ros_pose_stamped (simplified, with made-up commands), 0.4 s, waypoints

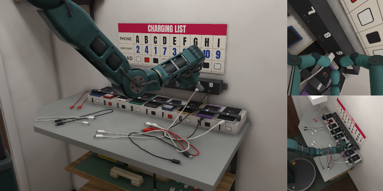R 704 85 161, 80 27 -54, 52 -75 40, 23, tips 0 -20 136, 17 10 136, -17 10 136. Base. Camera -127 -645 491, 57 76 -33, 79 -61 -3
pose: {position: {x: 0.7042, y: 0.0845, z: 0.1607}, orientation: {x: 0.805, y: 0.351, z: 0.477, w: 0.042}}
gripper: {position: 0.0229}
thumb: {thumb_x: 0.0000, thumb_y: -0.0196, thumb_z: 0.1362}
index: {index_x: 0.0169, index_y: 0.0098, index_z: 0.1364}
middle: {middle_x: -0.0174, middle_y: 0.0101, middle_z: 0.1361}
base: {forward: 0.0000, left: 0.0000, turn_left: 0.000}

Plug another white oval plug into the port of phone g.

pose: {position: {x: 0.6536, y: 0.0915, z: 0.1621}, orientation: {x: 0.883, y: 0.303, z: 0.358, w: 0.025}}
gripper: {position: 0.0653}
thumb: {thumb_x: 0.0000, thumb_y: -0.0441, thumb_z: 0.1526}
index: {index_x: 0.0349, index_y: 0.0202, index_z: 0.1508}
middle: {middle_x: -0.0386, middle_y: 0.0221, middle_z: 0.1525}
